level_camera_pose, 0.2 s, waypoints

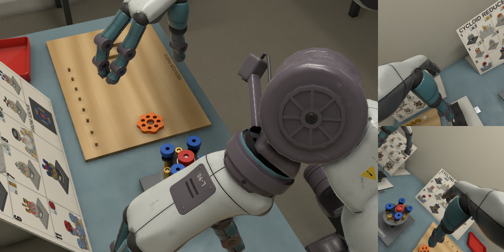R -67 506 642, -18 98 -13, -75 -22 -63, 119, tips 21 -14 152, 30 130 154, 6 130 154. L -11 492 268, 0 100 0, 93 0 37, 119, tips 22 14 152, 30 -130 154, 6 -130 154. Camera 1538, 1 72 70, 100 -1 0
R483626411482598487425478437119t500500500i500500500m500500500 L497623317500600500593500537119t500500500i500500500m500500500

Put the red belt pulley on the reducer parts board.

R488627414490599493421488440119
